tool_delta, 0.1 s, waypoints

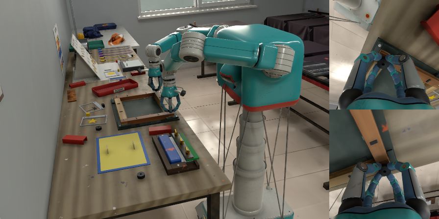R -88 619 1673, 0 100 0, 78 0 63, 21, tips 0 -17 122, 19 0 122, 0 17 123, -16 0 122. L -10 622 1370, -1 100 0, -1 0 -100, 20, tips 0 13 122, 16 0 122, 0 -21 122, -17 0 123. Base. Camera 672, -3 41 91, 100 6 0

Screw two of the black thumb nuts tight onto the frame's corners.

R499499502500500520486t500513493i479498488m499479488r521498487 L500499502500500520485t499485491i478501488m494523488r521501489 B500500500
